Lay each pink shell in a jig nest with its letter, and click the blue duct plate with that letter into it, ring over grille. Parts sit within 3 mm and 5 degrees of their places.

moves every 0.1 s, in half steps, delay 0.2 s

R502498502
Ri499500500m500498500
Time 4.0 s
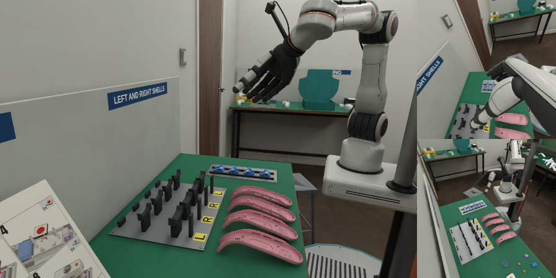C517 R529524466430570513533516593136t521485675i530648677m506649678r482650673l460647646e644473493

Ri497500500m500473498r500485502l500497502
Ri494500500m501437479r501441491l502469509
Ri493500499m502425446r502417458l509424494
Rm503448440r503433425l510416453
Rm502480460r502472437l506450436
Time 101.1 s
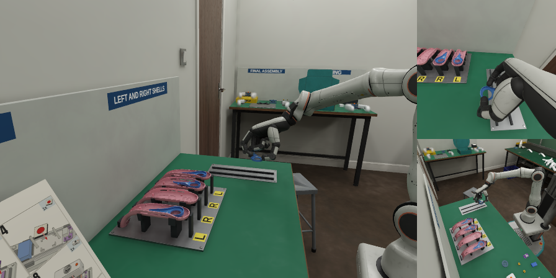C517 R545593490477588458413501549022t524537655i524595657m509564589r486560580l469560572e637513416

R428500430498464502500
R428502430500464502500
R430500432500464502500
R428498430498464502500
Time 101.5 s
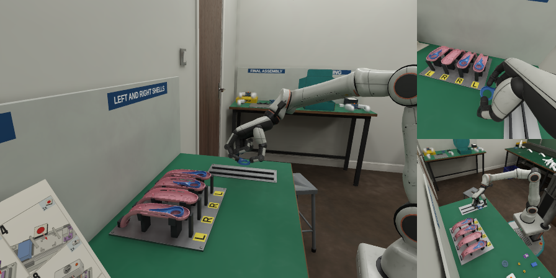C517 R530592476489588454403501524022t524537655i524595657m509564589r486560580l469560572e630515421

R428500430498464502500
R430500432498464502500
R430498430498464502500
R430498430498466502500
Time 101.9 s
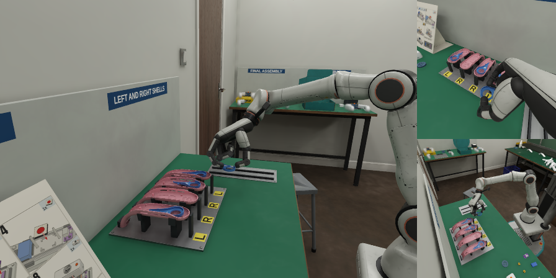C517 R516592461503588452400501496022t524537655i524595657m509564589r486560580l469560572e619519426

R430500430500466502500
R430500430500464502500
R432498431498466502500
R432498431498466502500
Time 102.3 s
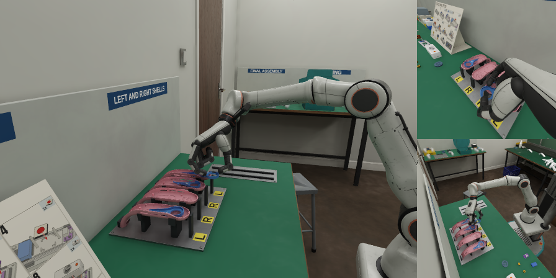C517 R501592446516588455405501469022t524537655i524595657m509564589r486560580l469560572e604527430

R434500431498466502500
R439504436498468502500
R460514457498476502500
R483520481498484502500
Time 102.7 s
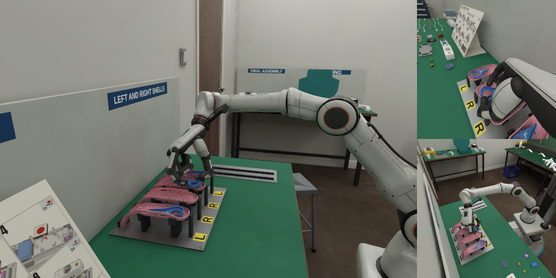C517 R487593432527588460416501446022t524537655i524595657m509564589r486560580l469560572e587540431

R497514495498492502500
hold
hold
hold
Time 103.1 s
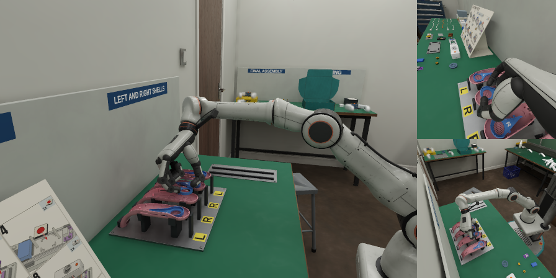C517 R484596429530587462421500439022t524537655i524595657m509564589r486560580l469560572e582546432

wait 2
R504498503
hold
R504498503
hold
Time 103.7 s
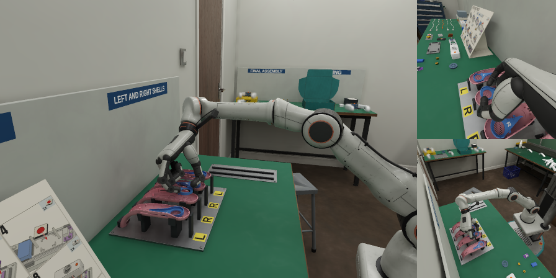C517 R484596429530587461421500439022t524537655i524595657m509564589r486560580l469560572e582546432

hold
hold
R502502498502500500500
R502506498504502501500
R502512498
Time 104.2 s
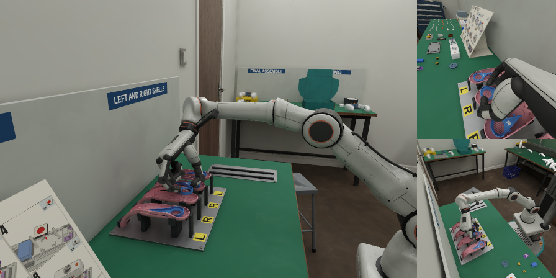C517 R485596429530588462421500439022t524537655i524595657m509564589r486560580l469560572e582545432

R502514498
R502516500
R502512500
R502506500
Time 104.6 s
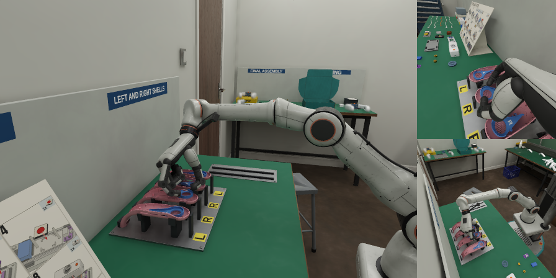C517 R485600429529588463420501440022t524537655i524595657m509564589r486560580l469560572e583544431

hold
hold
R502498500t501504499i500497499r500501500
Rt500501500i500499500
Rt500499500i500501500r500499500
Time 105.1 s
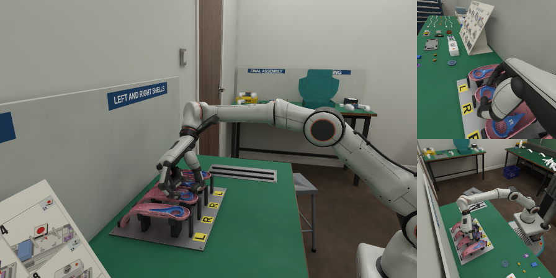C517 R485601429529588463420501440022t524537655i524595657m509564589r486560580l469560572e583544431

Rt499498500r500499500
Rt500497500i500503500
Rt499498500i499504500m500498507r500499503l500499502
Rm500499508r500498509l501497508
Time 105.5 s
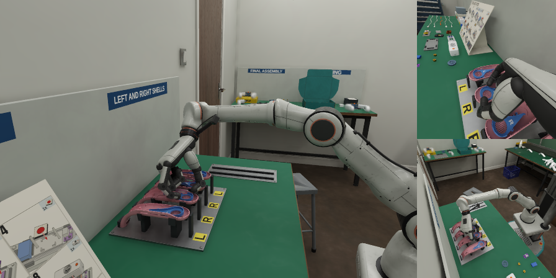C517 R485601429529588463420501440024t524535655i524597657m509564589r486560580l469560572e583544431

Ri500501500m500500508r499500507l501498505
Rm500500508r500499504l501497505
Rm500499507r500500503l501498504
Rm500499505l501498504
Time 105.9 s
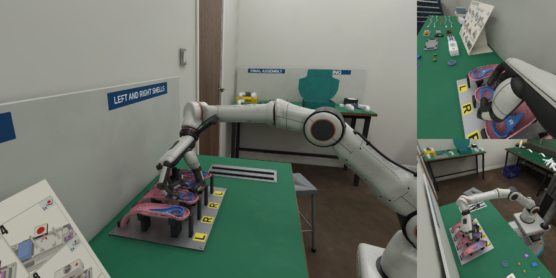C517 R485601429529588463420501440026t523534655i524600657m509563600r486558588l469556579e583544431

Rr500500503l501500503
Rm500500502r500500503
R502494500m500500501r500500503l500501502
R502474498500502502500r500499502
R503456496502506502500
